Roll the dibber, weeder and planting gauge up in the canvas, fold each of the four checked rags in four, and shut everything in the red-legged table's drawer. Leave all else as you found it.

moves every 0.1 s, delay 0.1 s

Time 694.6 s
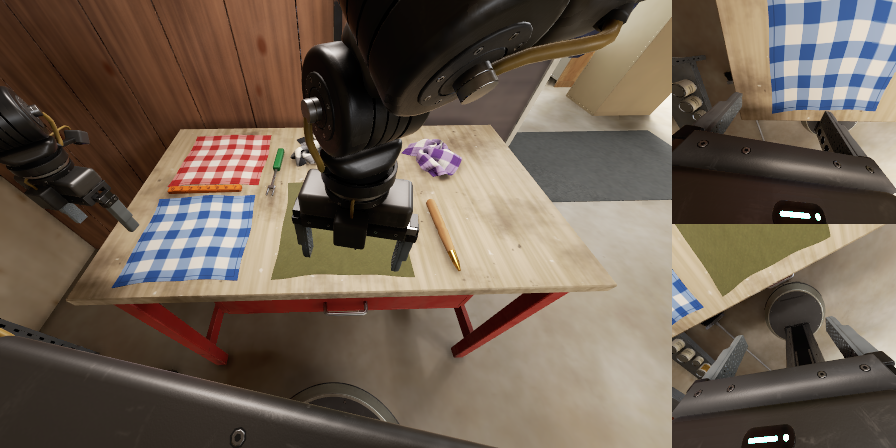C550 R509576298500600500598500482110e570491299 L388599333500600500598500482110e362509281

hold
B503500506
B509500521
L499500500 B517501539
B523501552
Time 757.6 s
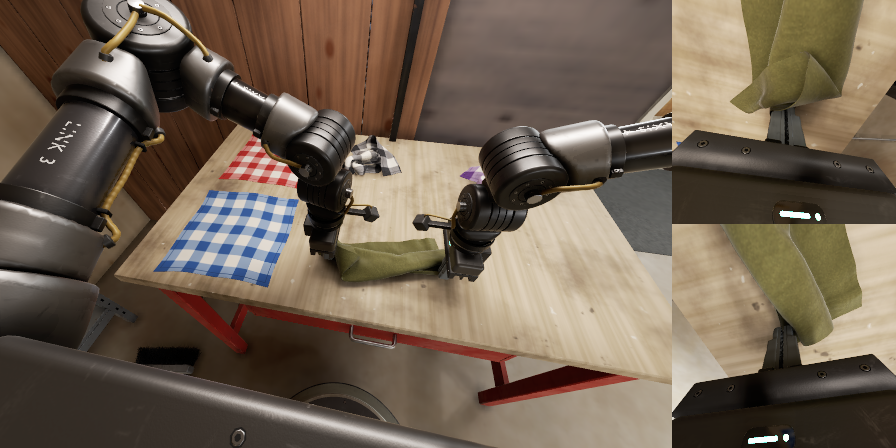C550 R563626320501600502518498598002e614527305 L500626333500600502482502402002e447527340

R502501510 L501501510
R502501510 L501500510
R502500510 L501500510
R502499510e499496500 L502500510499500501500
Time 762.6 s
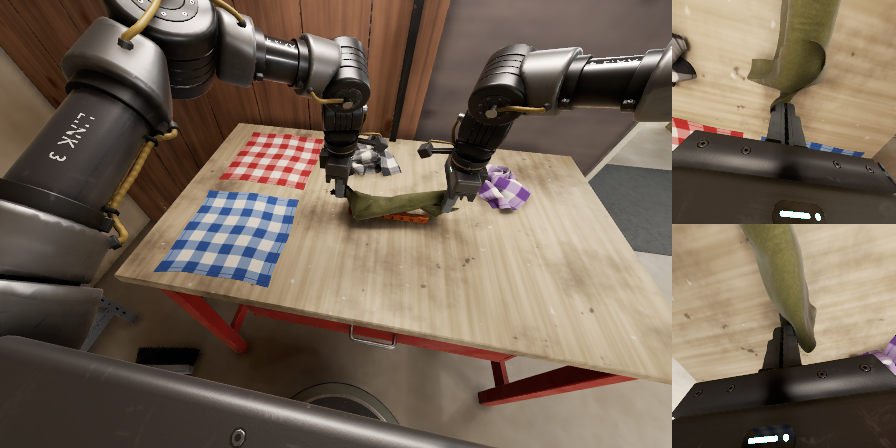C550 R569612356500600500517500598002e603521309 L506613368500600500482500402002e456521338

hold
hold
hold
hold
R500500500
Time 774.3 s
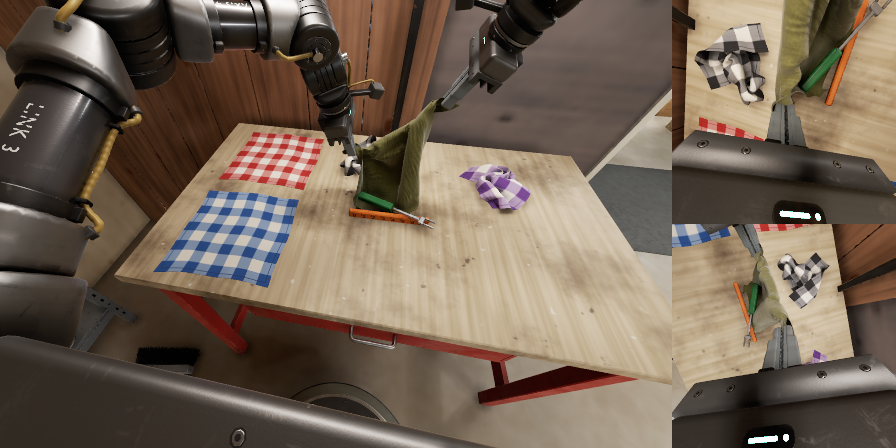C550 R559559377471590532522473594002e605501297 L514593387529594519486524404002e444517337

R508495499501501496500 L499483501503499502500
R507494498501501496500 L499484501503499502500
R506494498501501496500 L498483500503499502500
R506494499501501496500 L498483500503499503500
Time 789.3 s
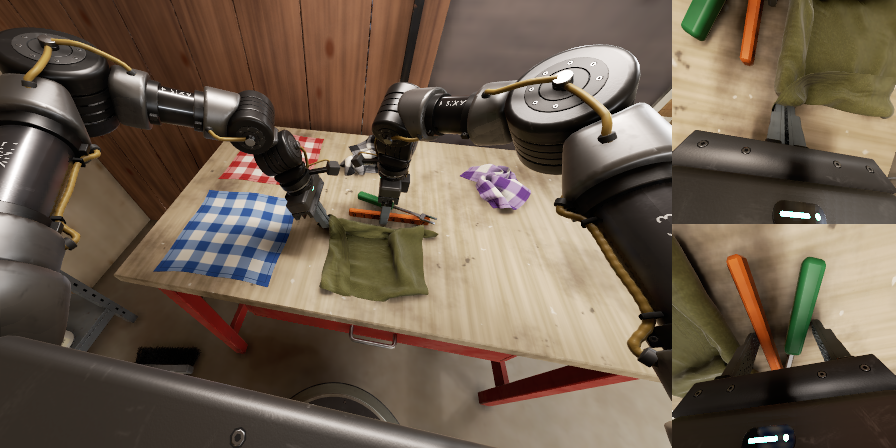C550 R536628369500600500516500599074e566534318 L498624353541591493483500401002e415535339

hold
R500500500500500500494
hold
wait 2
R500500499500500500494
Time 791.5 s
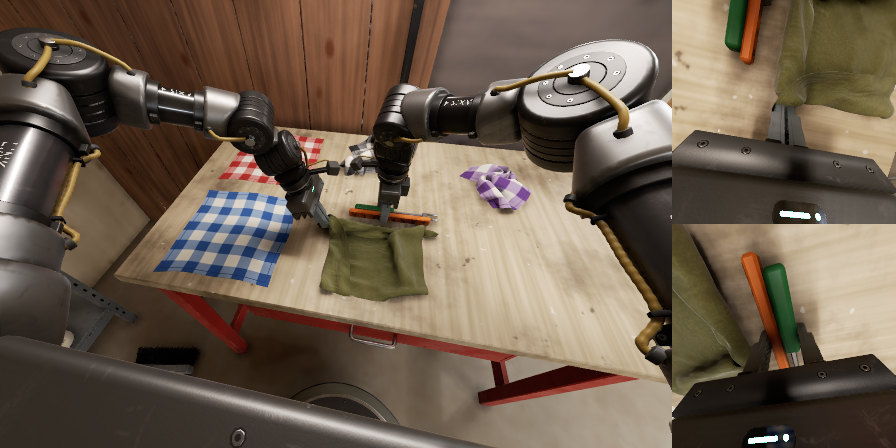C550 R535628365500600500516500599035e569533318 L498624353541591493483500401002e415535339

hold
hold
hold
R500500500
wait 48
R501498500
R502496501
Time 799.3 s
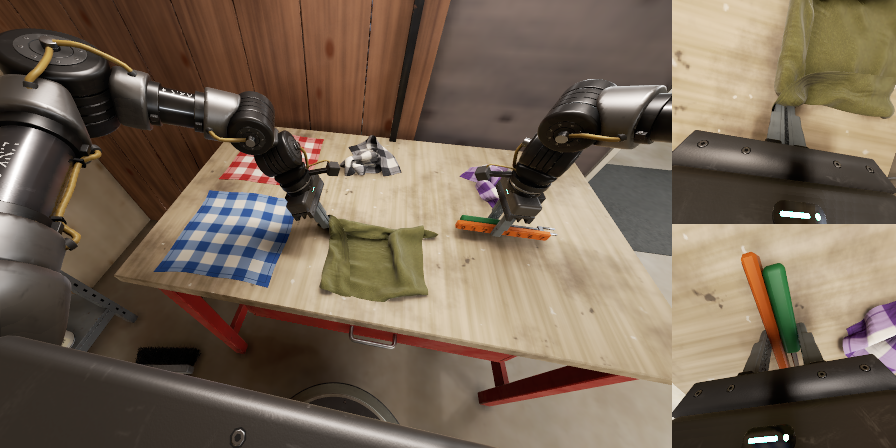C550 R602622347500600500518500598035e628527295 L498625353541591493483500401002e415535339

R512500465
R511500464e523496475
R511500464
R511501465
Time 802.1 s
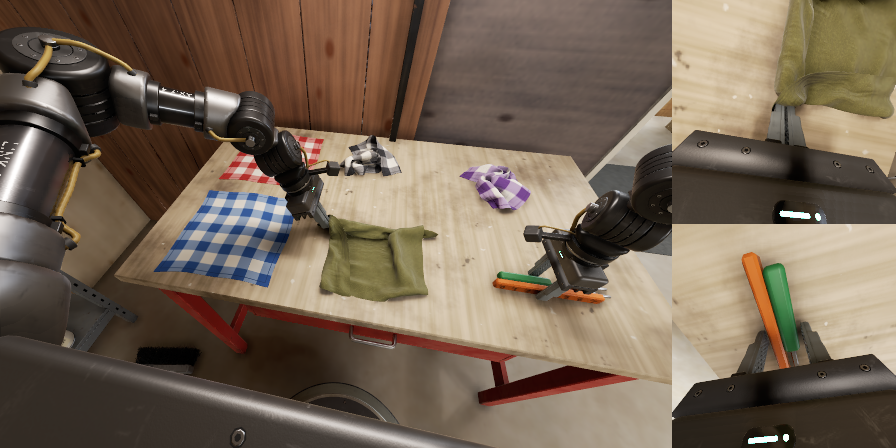C550 R612628314500600500518500598046e648532273 L498625353541591493483500402002e416535339

R500490500e500490500 Le501497502
R500488500e500488500 Le501496502
R500486500e500486500 Le501495502
R500484500e500484500 Le502495502
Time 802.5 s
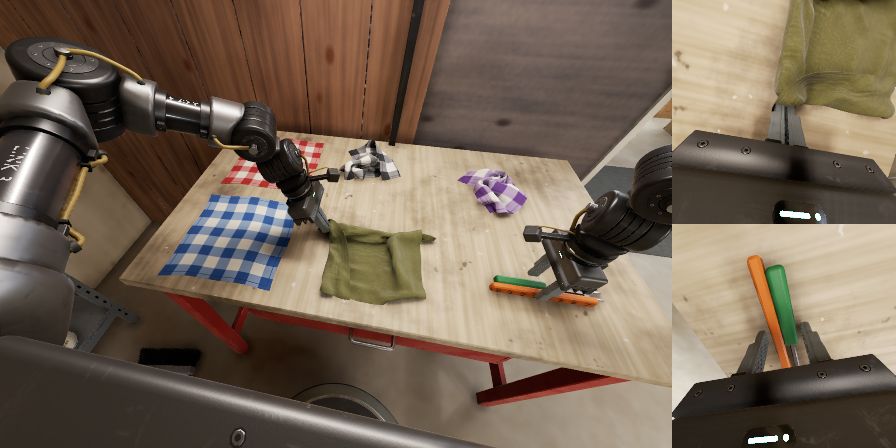C550 R612628314500600500518500598046e648532273 L498630353541591493483500401002e416539340

R500482500e500482500 Le502495502
R500481500e500481500 Le502494502
R500480500e500480500 Le503494502
R500479500e500480499 Le503494502
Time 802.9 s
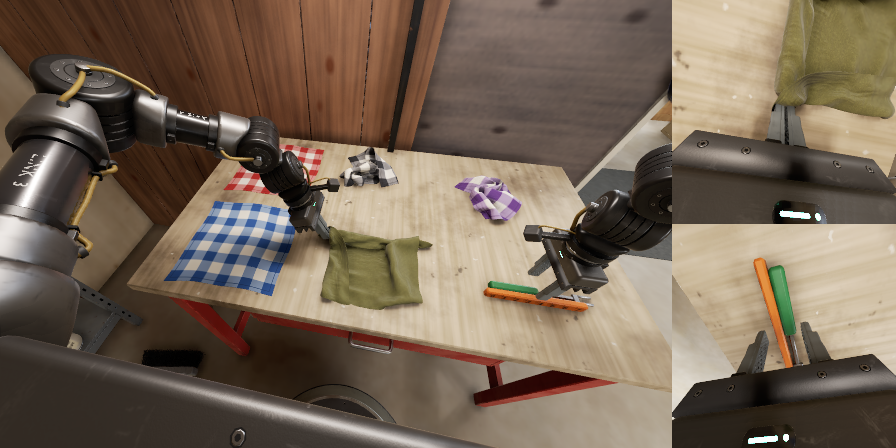C550 R612627314500600500518500598046e648532273 L498638353541591493483500401002e418544341

R500478500e501480499 Le502495501
R500477499e501479499 Le502494501
R499476500e500477500 Le503493501
R499480500e500479500 Le503494501
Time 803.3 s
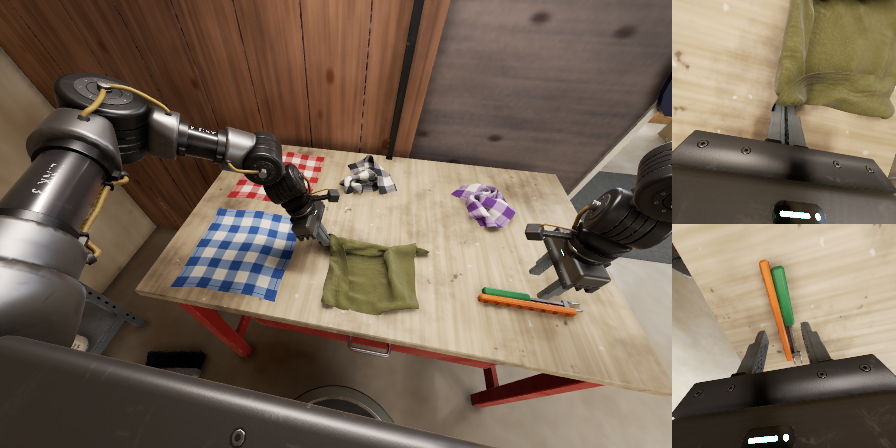C550 R612626314500600500518500598046e649531272 L498646353541591493483500402002e419550341

R500482500e500482500 Le503494501
R500483500e501483500 Le503494500
R500480500e501480500 Le504494500
R500478499e500477500 Le504493500
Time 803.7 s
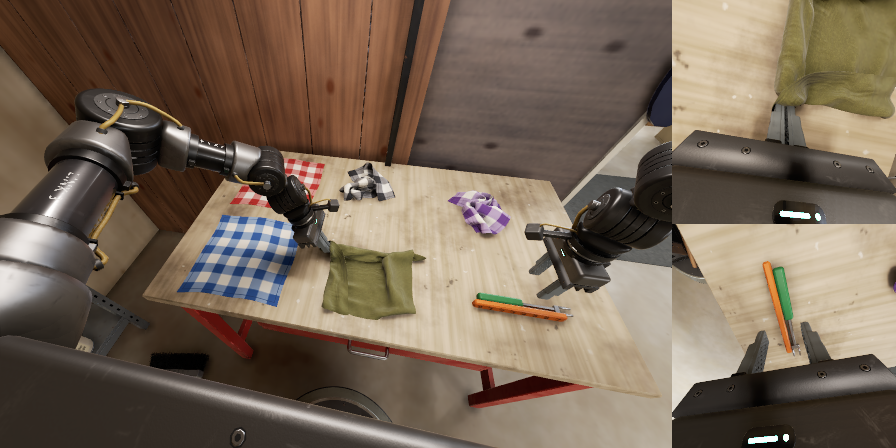C550 R612627314500600500518500598046e649532272 L498655353541591493483500401002e420556341

R500478499e500478499 Le504494500
R500480500e500480500 Le503494500
R500481500e500481500 Le504494499
R500482500e500481501 Le504493499
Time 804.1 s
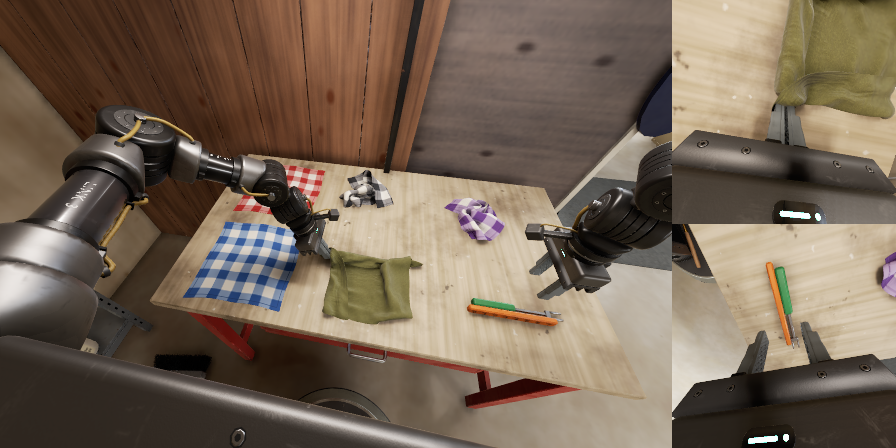C550 R612626314500600500518500598046e649531272 L498663353541591493483500401002e422561341

R500483500e500481501 Le505494499
R500484500e500482501 Le505494499
R500486500e500485501 Le504494499
R500488500e500488500 L499499500e503496499
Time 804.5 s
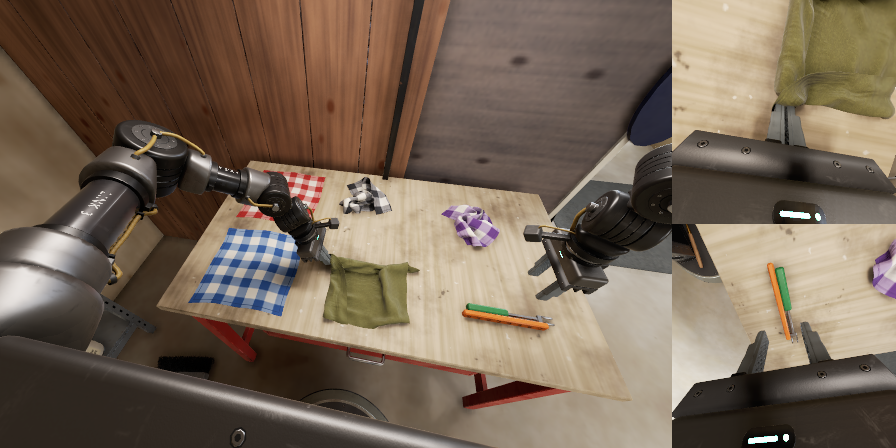C550 R612628314500600500518500598046e648532273 L498671353541591493483500402002e424567341

R500490500e500490500 Le502497499
R500492500e500492500 Le501497499
R500494500e500494500
hold
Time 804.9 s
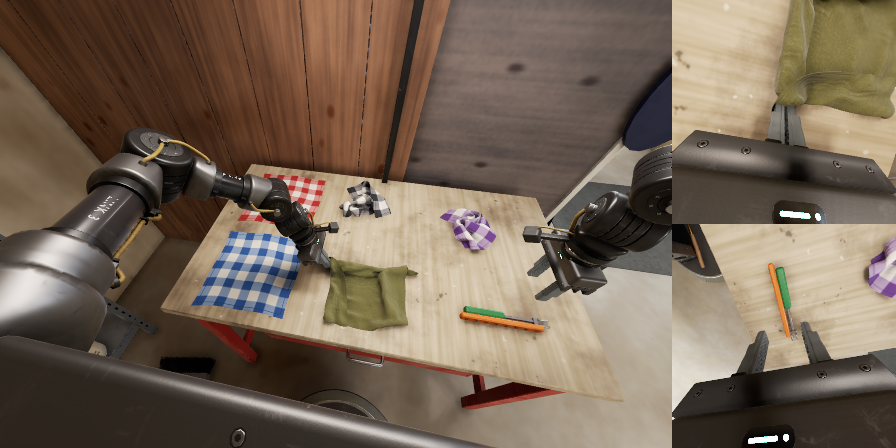C550 R612628314500600500518500598046e648532273 L498674353541591493483500401002e425569341

hold
hold
R500502496
R500506492
R500514485501500500500
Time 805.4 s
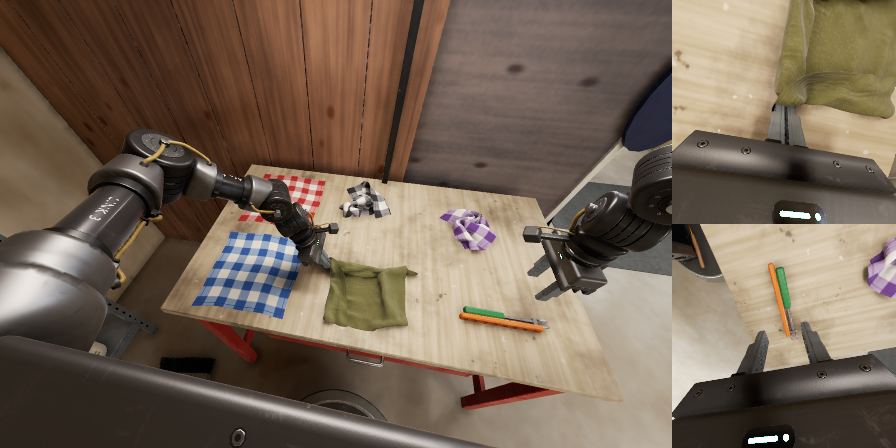C550 R612629313500600500518500598046e649533272 L498674353541591493483500401002e425569340

R501520480501500500503
R502526474501500500500e512525485
R502529471502501500500
R502531469502501500500
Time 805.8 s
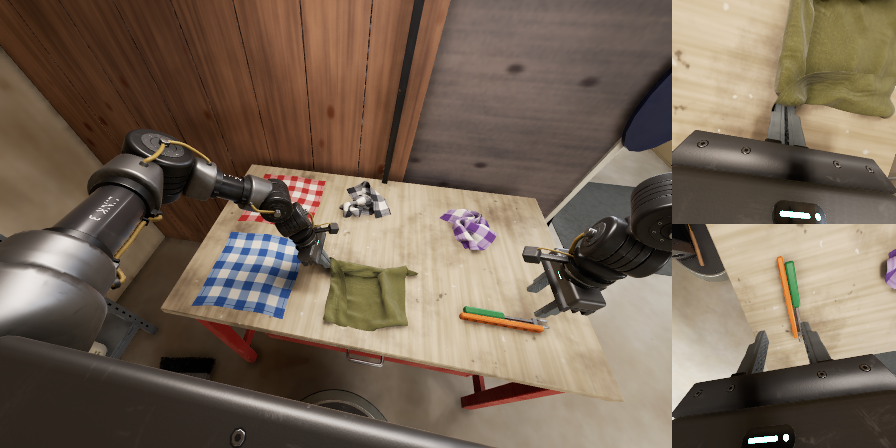C550 R613638304500600501518498598049e654541266 L498674353541591493483500401002e425569341

R502531468502501500500
R502531467502500500500
R501530467502500500500e511528474
R502527466502501500500e509529470
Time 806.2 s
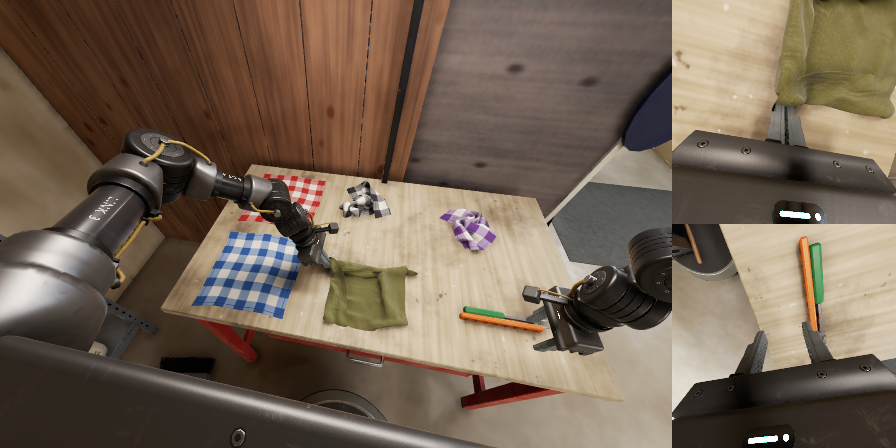C550 R614651291501600505519495598049e658552258 L498674353541591493483500401002e425569341

R503526463
R503524462502501500500
R502522461502501500500
R502521460502501499500
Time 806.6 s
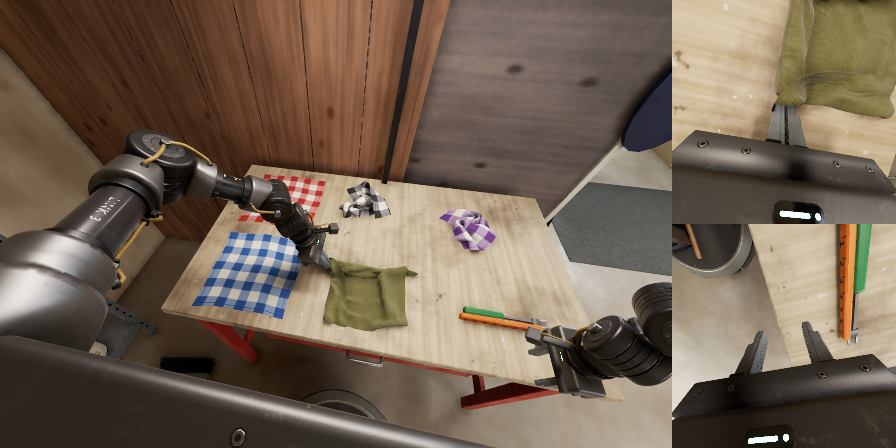C550 R615662276501600507520493598049e661560244 L498674353541591493483500401002e425570341

R503519460501501500500
R504516459501502500500
R504515457
R503514458500502501500
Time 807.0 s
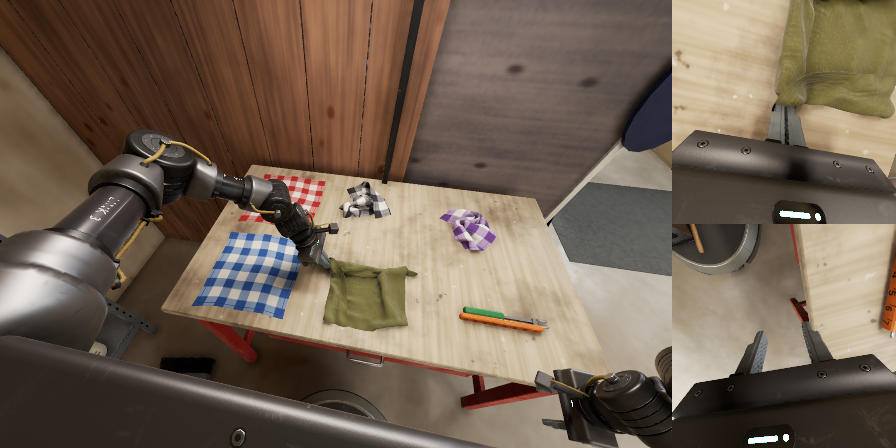C550 R616669259502600508523491597049e663563229 L498674353541591493483500401002e425570340

R503515458500503502500
R501518462500503502500
R498523466500502503500e498505481
R495528471500502505500
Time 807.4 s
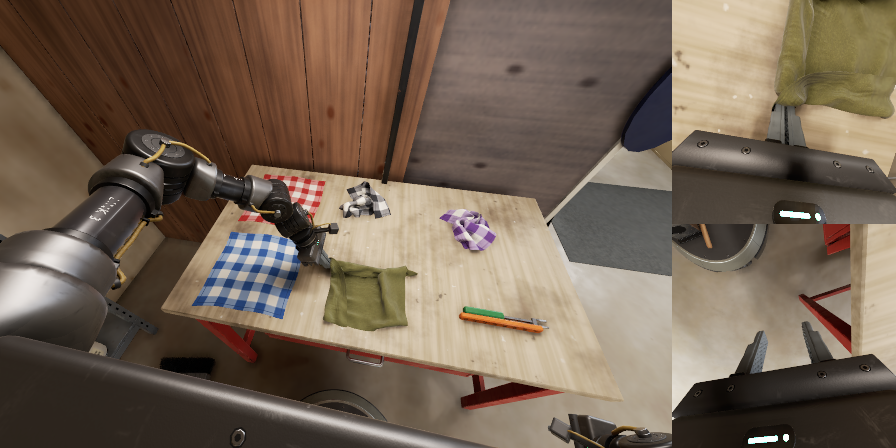C550 R617677243500600508526492596049e662564218 L498674353541591493483500401002e425570341

R493533473499502506500
R490535476499502507500
R488536477499502507500e495527506
R488537477499502507500
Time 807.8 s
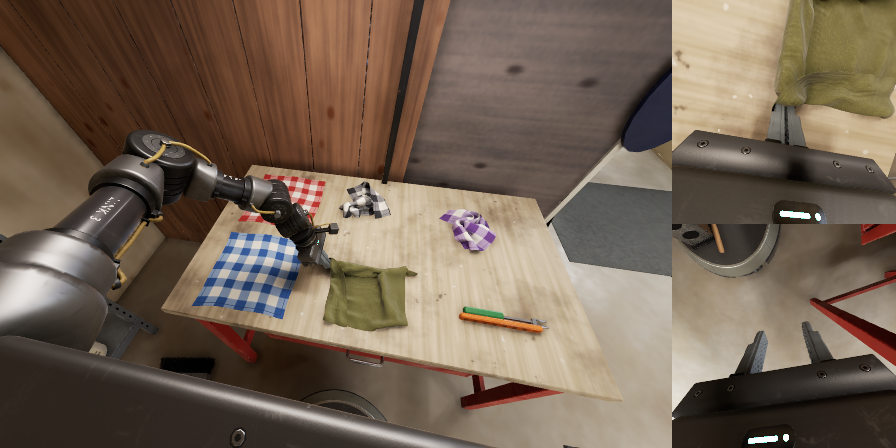C550 R614691232492599507529496596049e661573219 L498675353541591493483500401002e425570341

R488537477499502507500
R489536478499502507500
R490535478499502507500e489530500
R491532480499502506500e489528498
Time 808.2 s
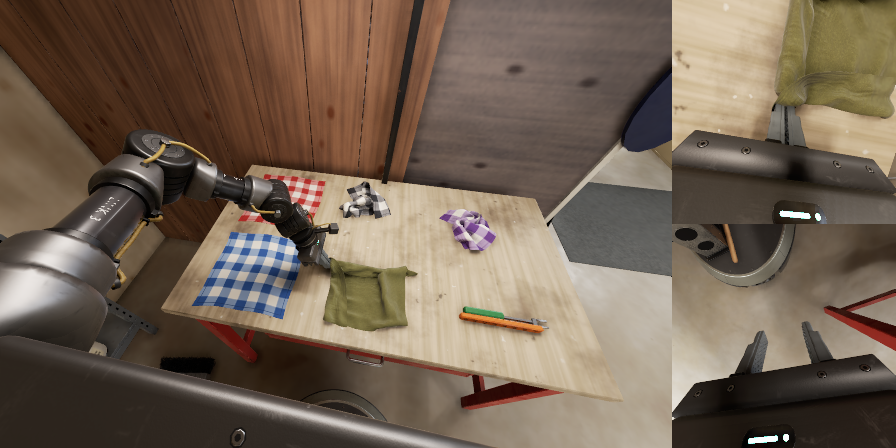C550 R609706222482598506532500595049e657586221 L498674353541591493483500401002e425570341

R491528482498501505500
R493520488499501504500
R496512492
R499505496500500501500
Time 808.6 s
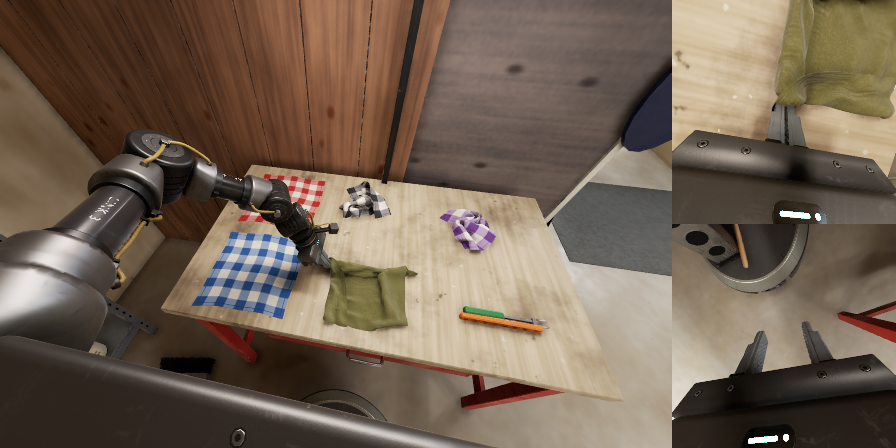C550 R606716216475597505534504594049e653594221 L498674353541591493483500401002e425569341

hold
hold
R500500500
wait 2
R500501500
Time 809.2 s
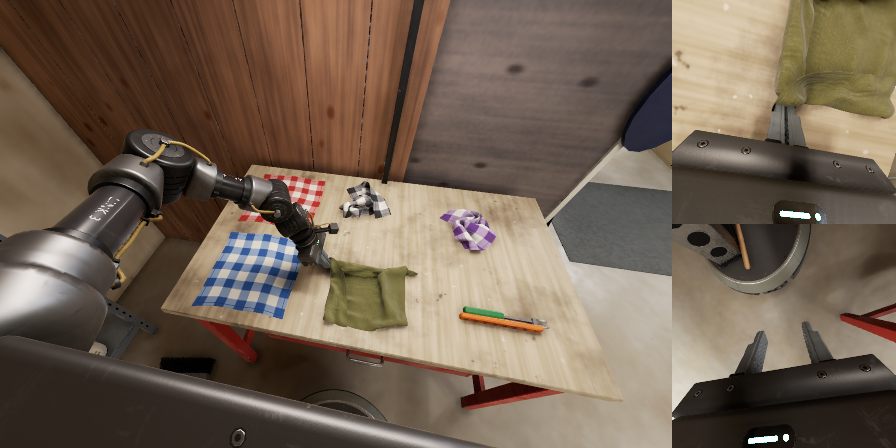C550 R606717215474597505534504594049e653594221 L498674353541591493483500401002e425569341

R500503500
R500505500e500505500 L500499500e498501500
R500507500e501507500 Le497502501
R500508500e501508500 Le497502501
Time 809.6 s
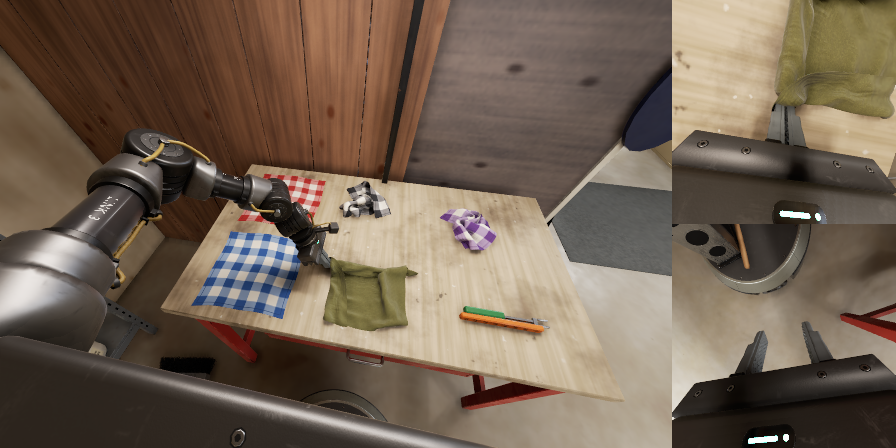C550 R606717215474597505534504594049e653595221 L498672353541591493483500401002e425568341

R500509500e501509500 Le497502501
R500510500e500510500 Le497503501
R500512500e500512500 Le496503501
R500514500e500514500 Le496503501
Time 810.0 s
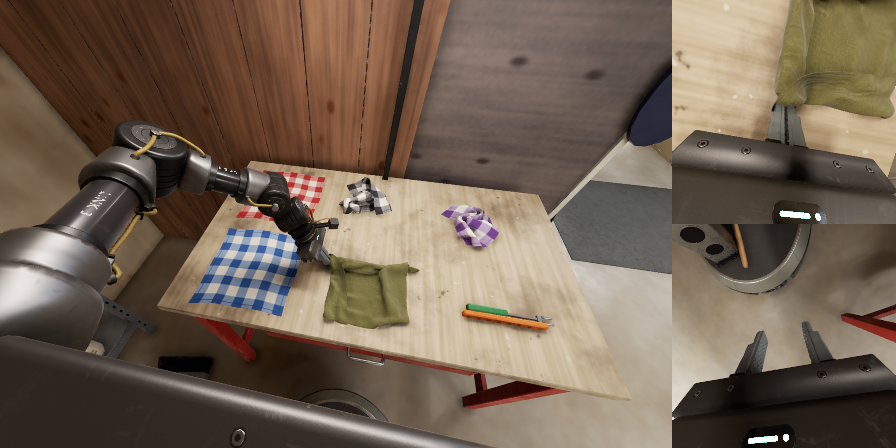C550 R606717215474597505534504594049e653594221 L498668353541591493483500401002e423565341

R500516500e500516500 Le496504501
R500517500e500517500 Le496504501
R500518500e500518500 Le496505501
R500519500e500519500 Le495505500
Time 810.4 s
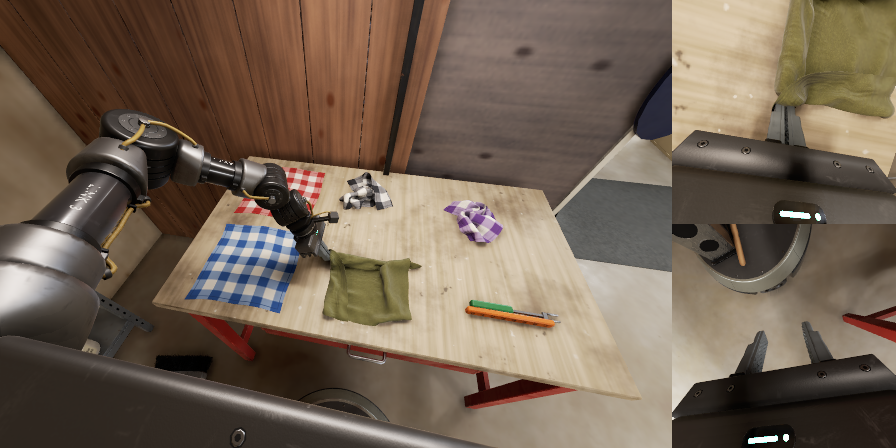C550 R606717215474597505534504594049e653595221 L498661353541591493483500401002e422560341

R500519500e500519500 L500499499e495505500
R500520500e500520500 Le495505500
R500522500e500522500 Le496506500
R500523500e500523500 Le496506499
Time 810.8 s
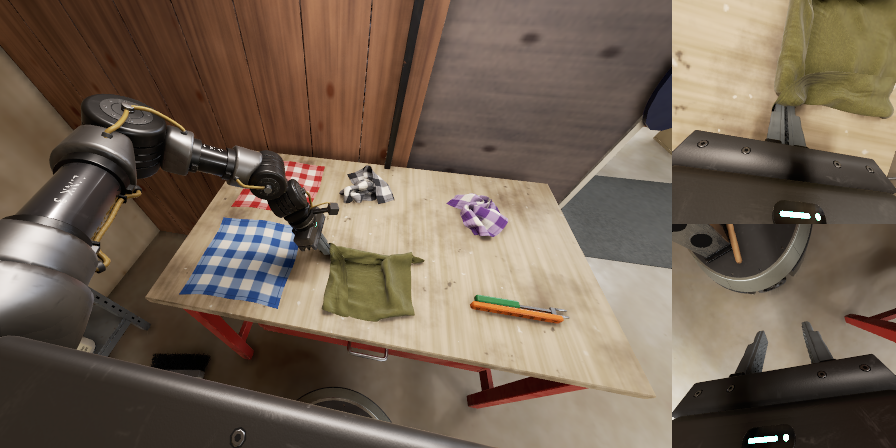C550 R606718215474597505534504594049e653595221 L498652353541591493483500401002e420554341

R500523500e500523500 Le496507499
R500523500e500523500 Le496507499
R500524500e499524500 Le496507499
R499525500e499524500 Le496507498
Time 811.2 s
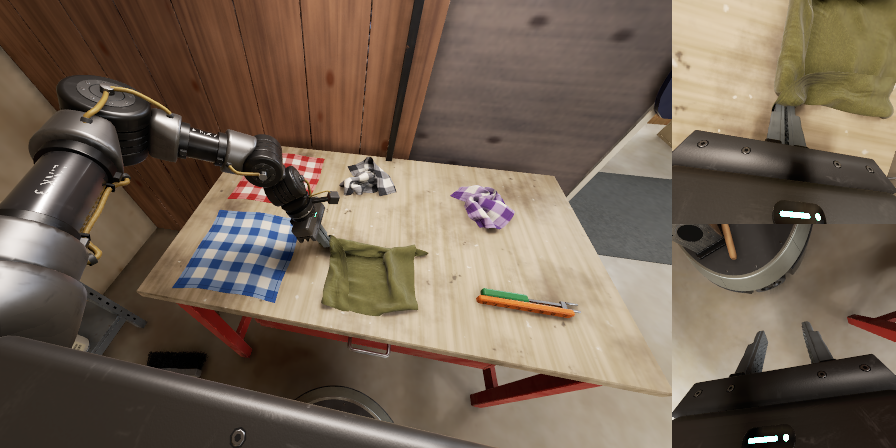C550 R606718216474597505534504594049e653595221 L498643353541591493483500401002e418547341

R499524500e499524500 Le496507498
R500523500e500523501 Le496507498
R500522500e500522500 Le497506498
R500522500e500521500 Le497507498
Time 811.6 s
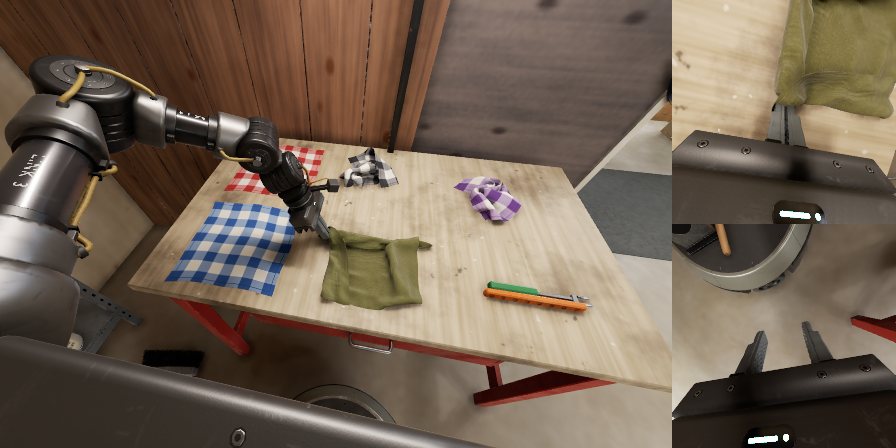C550 R606719215474597505534504594049e652596221 L498634353541591493483500401002e417541340

R500521500e500521500 Le497507497
R500521500e500521500 Le497507497
R500521500e500521500 Le497507497
R500521500e500521500 Le497507497
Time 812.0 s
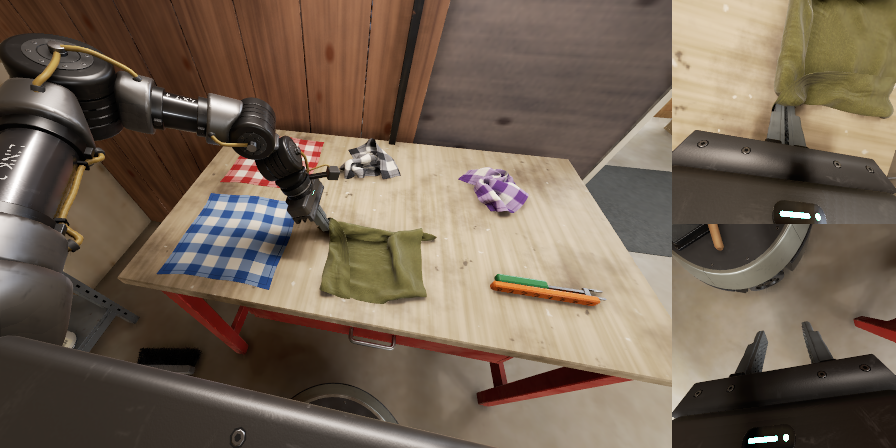C550 R606719215474597505534504594049e652596221 L498625353541591493483500401002e415535339

R500521500e500521500 Le497508497
R500521500e500521500 Le497508496
R500520500e501520500 Le498507496
R500518500e502519500 Le498507496
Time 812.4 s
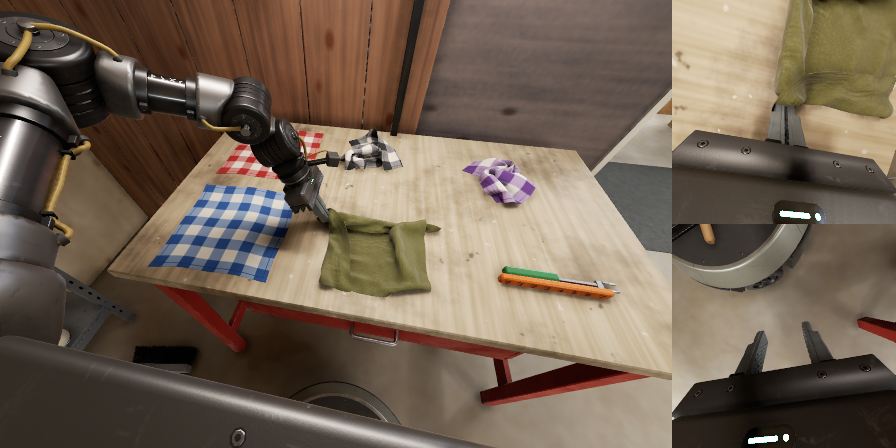C550 R606719215474597505534504594049e652596221 L498616353541591493483500401002e414529337

R500517500e502518499 Le498508496
R500516500e502517499 Le498508496
R500514499e501515500 L500501500e499507496
R500513499e500513500 Le499506497
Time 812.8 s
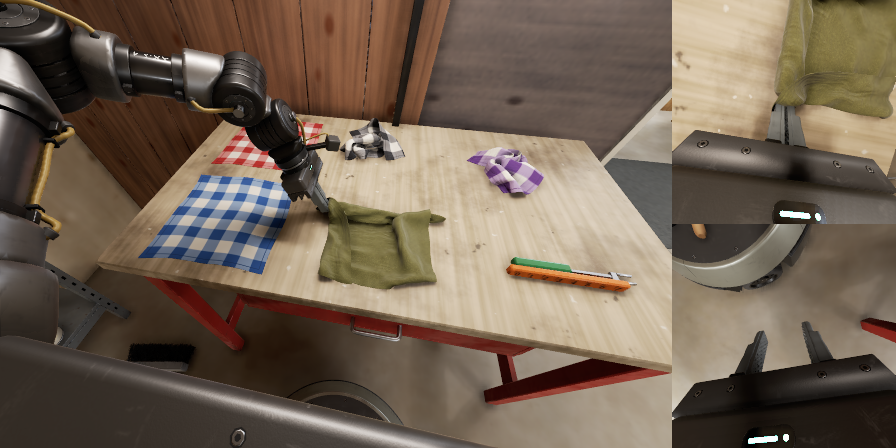C550 R606717215474597505534504594049e653594221 L498608353541591493483500401002e414524336

R500512500e500512500 Le499505498
R500511500e500511500 Le499504498
R500509500e500509500
R500508500e500507500
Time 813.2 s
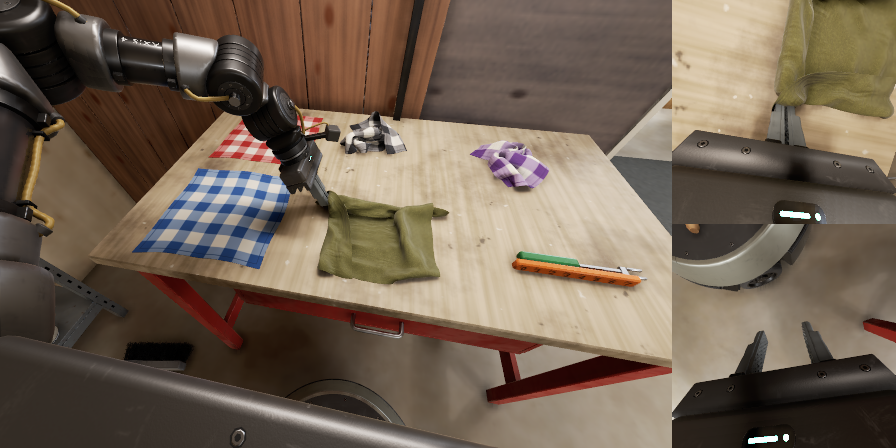C550 R606717215474597505534504594049e653594221 L498603353541591493483500401002e413521335

R500506500e500506500
R500504500
R500502500
hold
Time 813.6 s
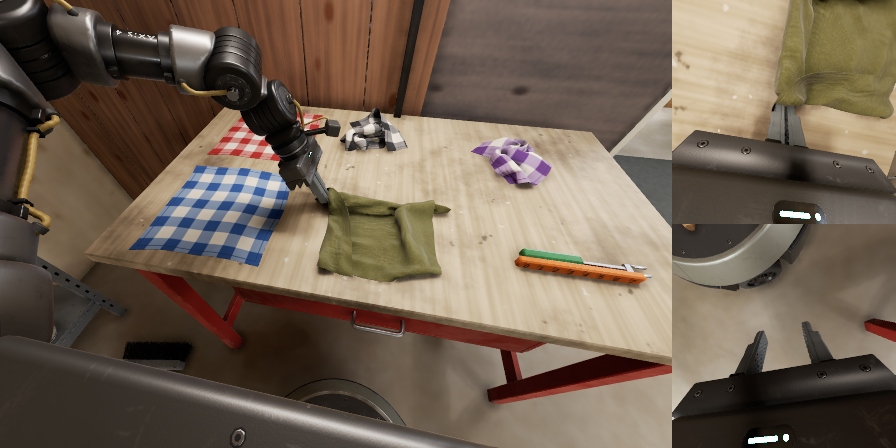C550 R606717215474597505534504594049e653594221 L498602353541591493483500401002e413521334

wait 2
R495501498499500501500
R489501496499500502500
R480502494499501504500
R471502491499501505500
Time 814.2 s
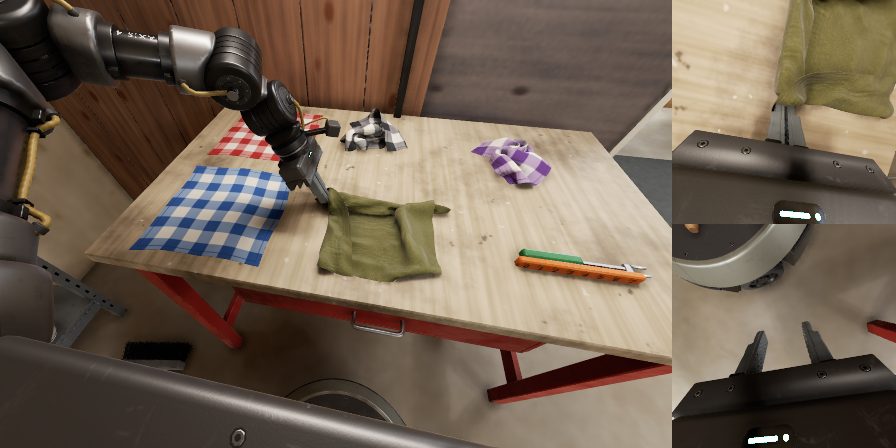C550 R603717214473596504534506594049e652596221 L498602353541591493483500401002e413521334

R462503488499500507500
R458503486499500508497
R455504486499500508500
R456504486499500507500
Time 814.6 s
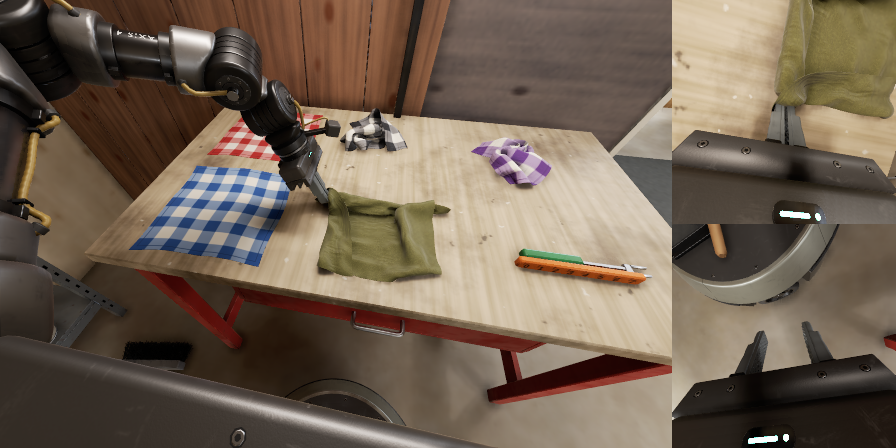C550 R588719209463593503533511594049e647604220 L498602353541591493483500401002e413521334

R458505487499500507500e484523500
R461506489499500506500e483522501
R465508491499500505500e482522501
R469509492499500503500
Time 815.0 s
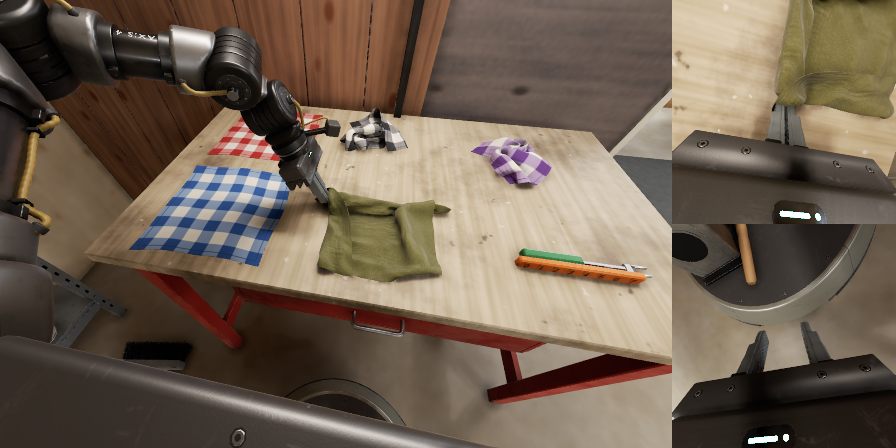C550 R570721204455589501532515593046e640613219 L498602353541591493483500401002e413521334

R472510494499500502500
R473511495
R474511495499500501500
R474511495499500502500
